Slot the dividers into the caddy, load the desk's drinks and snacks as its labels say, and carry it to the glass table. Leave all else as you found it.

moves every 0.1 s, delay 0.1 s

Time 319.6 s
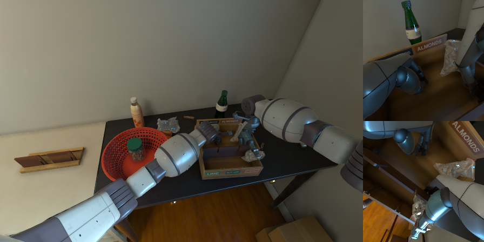C544 R585677374519559422494580560118t522486652i530622655m505628655e618590299 L556691402535594498495500400000t521444651i531435655m506444648e447644301 E512544

R498499511508502500500i499490502m498500500
R496497511509502500500m500501500e511494495
R497489508508501500500m502502500e515491493
R498480503507500501500i501510499e518489491
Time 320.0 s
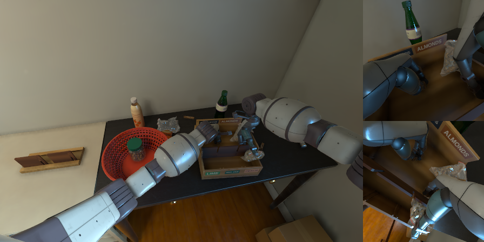C544 R584675377518568429495573568113t522487652i529612657m505629655e622588297 L555691402535594498495500400000t521444651i531435655m506444648e447644301 E512544

R500471500507501501500i501515497m501502500e523487487
R502467497508501502500i501514497e526485484
R502466496509501503500 L498514499
R503463496511501503500 L498512500
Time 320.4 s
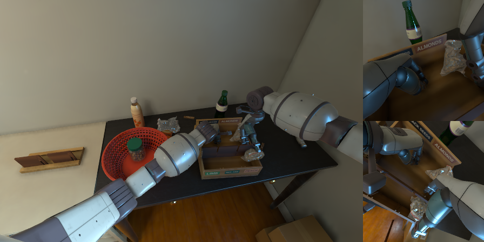C544 R584662377516577438494564577119t522487652i530626655m506630655e632582291 L555691402534594498495500400000t521444651i531435655m506444648e446644302 E512544

R503468493512501504500 L498511500
R504474489514501504500 L498509500
R505487485515501505500
R505499481516501505500 L499508499
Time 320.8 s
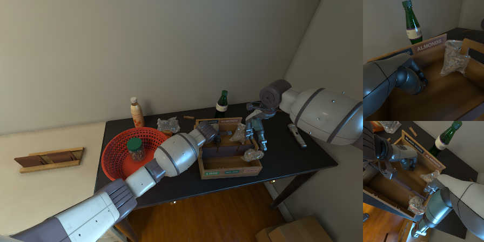C544 R585651373511589455492546588119t522487652i530628654m506631655e645578277 L555691402534594498495500400000t521444651i531435655m506444648e446644301 E512544

R505507479517500505500
R504509480517500505500
R503507486512500504500e517500468
hold
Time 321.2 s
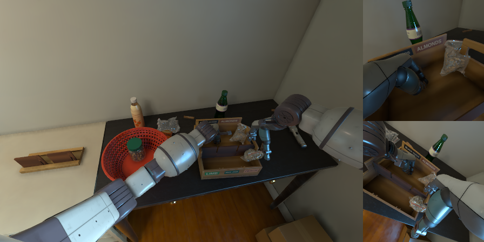C544 R586653366505597476489525596119t522487652i530628654m506631655e655580259 L554691402534594498495500400000t521444650i531435655m506444648e446644301 E512544

hold
hold
hold
hold
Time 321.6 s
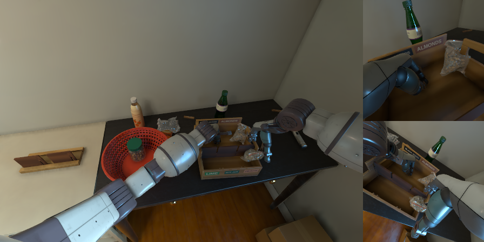C544 R586653366504597476489524596119t522487652i530628654m506631655e655579258 L555691402534594498495500400000t521444651i531435655m506444648e446644301 E512544

R501502500
R501503500
hold
hold
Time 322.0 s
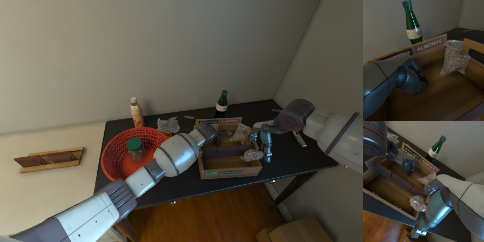C544 R587654365504597476489524596119t522487652i530628654m506631655e655579258 L554691402534594498495500400000t521444651i531435655m506444648e446644301 E512544

hold
hold
hold
hold
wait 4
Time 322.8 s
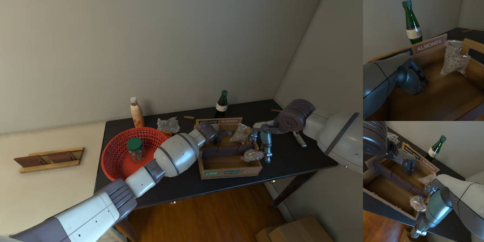C544 R587654365504597476489524596119t522487652i530628654m506631655e655579258 L555691402534594498495500400000t521444650i531435655m506444648e446644301 E512544

hold
hold
hold
hold
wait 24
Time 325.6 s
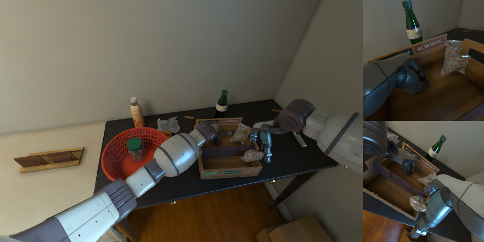C544 R587654365504597476489524596119t522487652i530628654m506631655e655579258 L555691402534594498495500400000t521444650i531435655m506444648e446644301 E512544

hold
hold
hold
hold
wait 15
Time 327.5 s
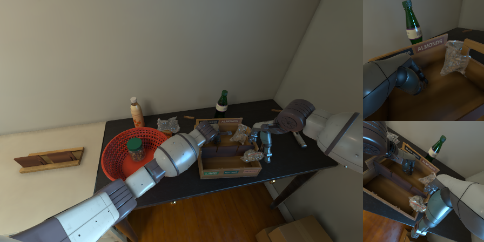C544 R587654365504597476489524596119t522487652i530628654m506631655e655579258 L555691402534594498495500400000t521444650i531435655m506444648e446644301 E512544

hold
hold
hold
hold
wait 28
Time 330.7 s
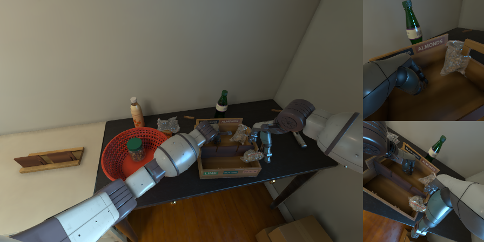C544 R587654365504597476489524596119t522487652i530628654m506631655e655579258 L555691402534594498495500400000t521443650i531435655m506444648e446644301 E512544

hold
hold
hold
hold
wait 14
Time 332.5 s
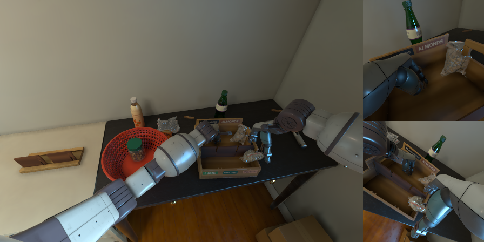C544 R587654365504597476489524596119t522487652i530628654m506631655e655579258 L555691402534594498495500400000t521443650i531435655m506444648e446644301 E512544

hold
hold
hold
hold
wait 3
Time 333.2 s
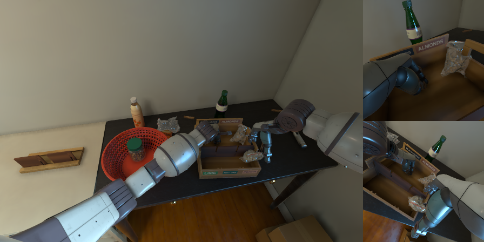C544 R587654365504597476489524596119t522487652i530628654m506631655e655579258 L555691402534594498495500400000t521443650i531435655m506444648e446644301 E512544

hold
hold
hold
hold
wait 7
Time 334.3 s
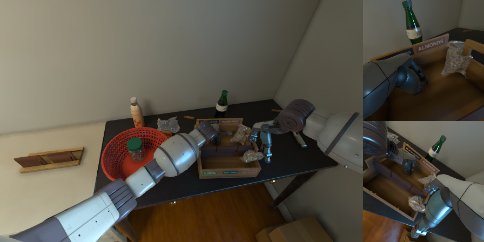C544 R587654365504597476489524596119t522487652i530628654m506631655e655579258 L555691402534594498495500400000t521443650i531435655m506444648e446644301 E512544

hold
hold
hold
hold
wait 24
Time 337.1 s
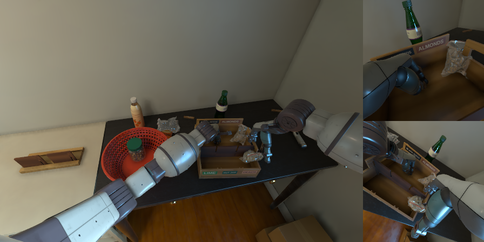C544 R587654365504597476489524596119t522487652i530628654m506631655e655579258 L555691402534594498495500400000t521443650i531435655m506444648e446644301 E512544

hold
hold
hold
hold
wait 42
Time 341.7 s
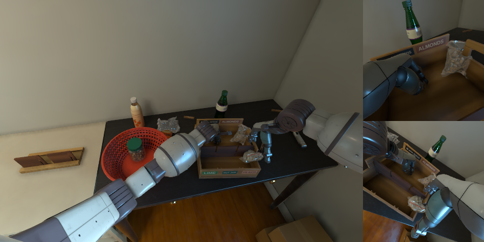C544 R587654365504597476489524596119t522487652i530628654m506631655e655579258 L555691402534594498495500400000t521443650i531435655m506444648e446644301 E512544

hold
hold
hold
hold
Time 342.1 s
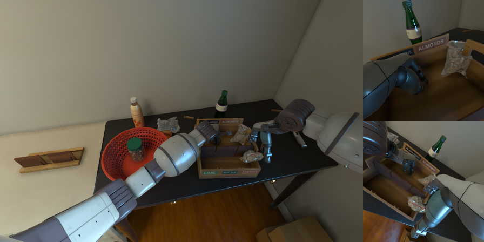C544 R587654365504597476489524596119t522487652i530628654m506631655e655579258 L555691402534594498495500400000t521443650i531435655m506444648e446644301 E512544

hold
hold
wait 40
R495502498500505500500
R489503495500510499500
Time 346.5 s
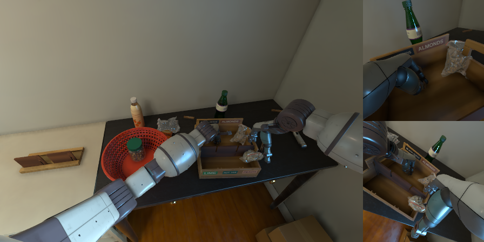C544 R587654365504597476490524597119t522487652i530628654m506631655e655580258 L555691402534594498495500400000t521443650i531435655m506444648e446644301 E512544

R485505493500512499500
R486505494500512499500
R491507496500508500500
R496509499
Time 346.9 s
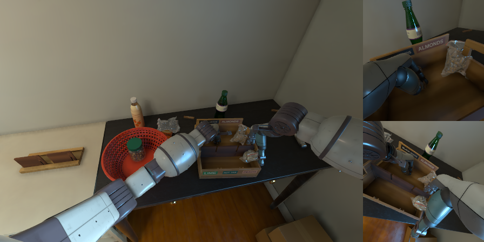C544 R581655362500597476506524597119t522487652i530628654m506631655e654582259 L555691402534594498495500400000t521443650i531435655m506444648e446644301 E512544

R500511500
R501511501
R501514500
R501516500
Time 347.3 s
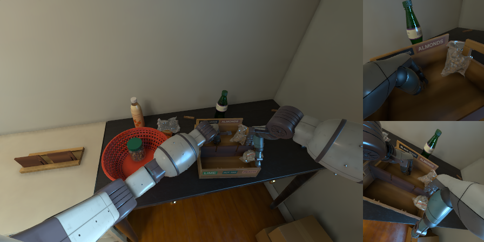C544 R580657363500598478507522597119t522487652i530628654m506629654e654584259 L555691402534594498495500400000t521443650i531435655m506444648e446644301 E512544

R501514499
hold
Rm500505501
hold
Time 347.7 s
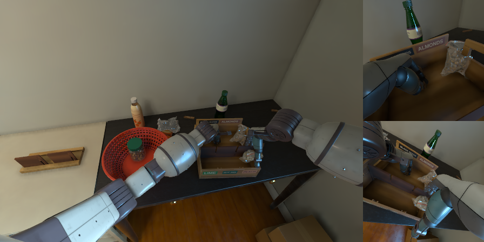C544 R580659363501598480507520598119t522487652i530628654m506628654e654584259 L554691402534594498495500400000t521443650i531435655m506444648e446644301 E512544

Rm500505501
Rm500506501
hold
Rm500506501
Rm500507500
hold
hold
Rm500508500
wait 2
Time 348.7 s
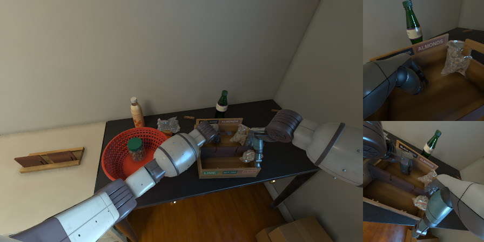C544 R580659363501598480507520598119t522487652i530628654m506629655e654584259 L554691402534594498495500400000t521443650i531435655m506444648e446644301 E512544

Rm499508500
Rm499509500
hold
hold
hold
hold
Rm500509499
hold
Rm500510499
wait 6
Rm499510499
hold
hold
R502512501
R502514500
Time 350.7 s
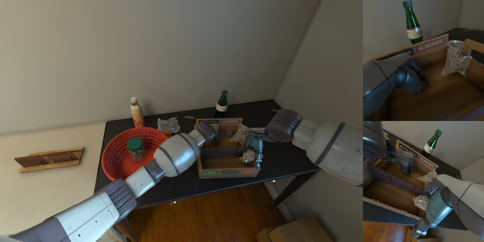C544 R580659363500598480507520598119t522487652i530628654m506630655e654584259 L554691402534594499495500400000t521443650i531435655m506444648e446644301 E512544

R502516500
R502517499m499511498
R502519499
R502519499494500501500m500512499
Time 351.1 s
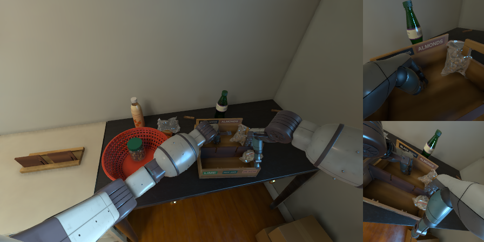C544 R580660363501598481507519598119t522487652i530628654m506630654e654585258 L555691402534594499495500400000t521443650i531435655m506443648e446644302 E512544

R502518499
hold
Lt504474487
Lt503480490i499520491m499500502
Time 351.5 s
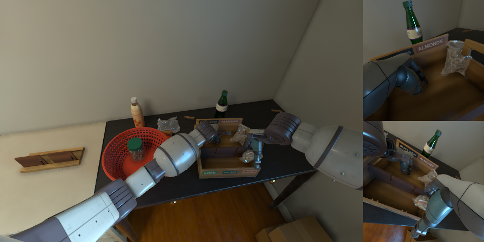C544 R580661363501598482508518598119t522487652i530628654m506629653e654586258 L555691402534594499495500400000t521443650i531434655m506443648e446644302 E512544

Rm500513500 Lt502487493i499515493m499497503
Lt500495497i495507497m499495504
Lt499505501i494497501m499493505
Lt499511502i498497501m498491506
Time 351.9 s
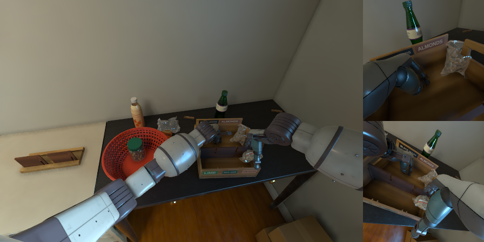C544 R580661363501598482508517598119t522487652i530628654m506630654e654586258 L555691402534594499495500400000t521440648i533437654m506443649e446644302 E512544

Lt499511502i500499501
Lt498511502i500499501
Rm500513500 Li500498501
Lm497490507
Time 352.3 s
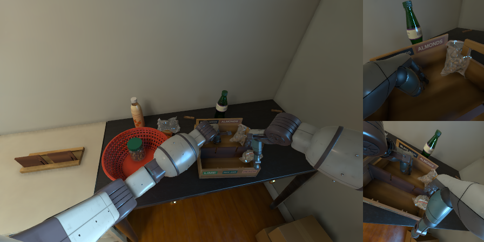C544 R580661363501598482508517598119t522487652i530628654m506630654e654586258 L555691402534594499495501400000t522443648i533433656m506443648e446644302 E512544

Lt497509502
Lm497489507
Lt498508502
Lm497490506
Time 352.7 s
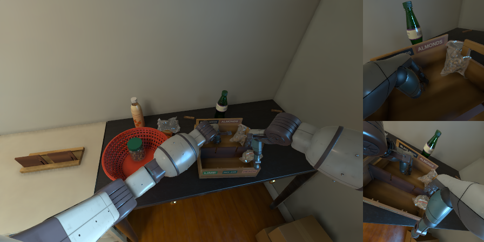C544 R580661363501598482508517598119t522487652i530628654m506630655e654586258 L555691402534594499495501400000t521448649i533433656m505442650e446644302 E512544

Li500501500
Li499502499
hold
Lt499494498i498506497m498493505
Rm499512498 Lt501481493i498514494m498497503
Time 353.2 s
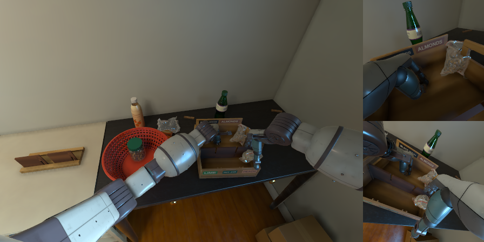C544 R580661363501598482508518598119t522487652i530628654m506631655e654586258 L555691402534594499495500400000t520451649i531437654m505442650e446644302 E512544

Lt501481492
Lt500490496i499507497m498495504
Lt499499499i499502499m498493505
Lt498505501i499498501m498491506
hold
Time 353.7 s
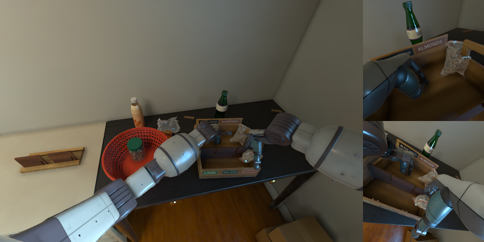C544 R580661363501598482507518598119t522487652i530628654m506631654e654586258 L555690402534594499495500400000t520449649i532438654m504442650e447644302 E512544

Lm498490506
Lt499502500
hold
Rm500511499 Li499501499
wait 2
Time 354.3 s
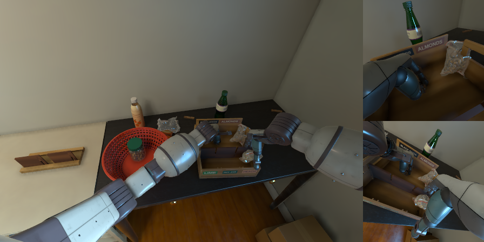C544 R580661363501598482507518598119t522487652i530628654m506631654e654586258 L555690402534594499495500400000t520452649i530437654m505442650e446644302 E512544

R503517500 Li500501500
R503520500 Lm497491506
R502522500
R502524499
R502525499
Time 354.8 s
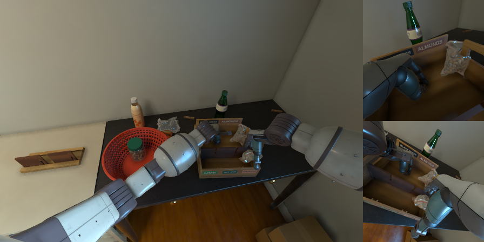C544 R580662364501599483508517598119t522487652i530628654m506630654e654586258 L555690402534594499495500400000t520452649i530437654m505441650e447644302 E512544

R503526499e495503508 Lt498500500m498491505
Rm499513500 L500511502m498492505
hold
hold
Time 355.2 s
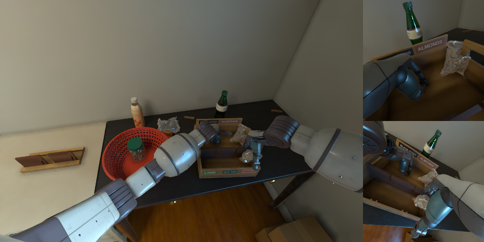C544 R580663364501599485508515599119t522487652i530628654m506629654e654586259 L555691403534594499495501400000t519452649i530437654m505441650e447644302 E512544

Lt499499500
Rm500514500
Rm500515500 Lm498492505
hold
Lt499499500
Rm500515500
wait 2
R503523499 Lt498499500
hold
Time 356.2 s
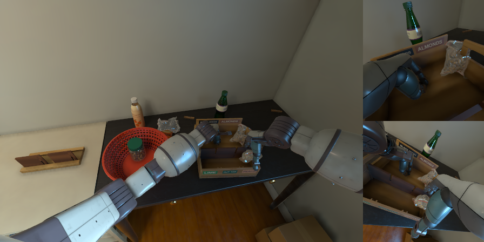C544 R580663364501599485508515599119t522487652i530628654m506629654e654586258 L555691403534594499495501400000t519452650i530437654m505441650e447644302 E512544

Rm500516500
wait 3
Rm500516498 Lm499493505
hold
hold
Lm498493505
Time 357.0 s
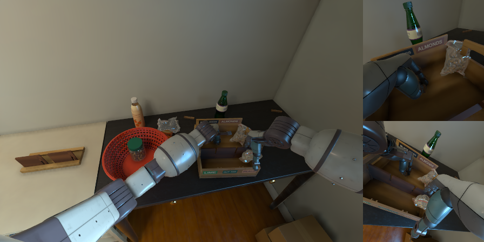C544 R580663364501599485508515599119t522487652i530628654m506630655e654586258 L555690403534594499495501400000t519451650i530437654m505441650e447644302 E512544

Rm500516497
Lt499500500
hold
Rm500516498
hold
hold
Rm499516499
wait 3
R503525500
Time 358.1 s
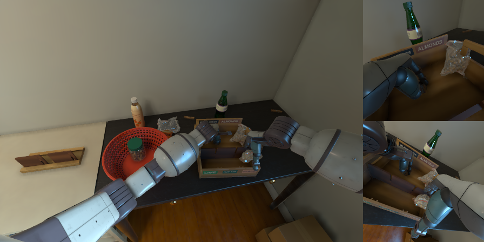C544 R580663364501599485508515599119t522487652i530628654m506630654e654586258 L555690403534594499495501400000t519452650i530437654m505441650e447644302 E512544

R503529500m500516499
R503532499
R504534498
R504537498
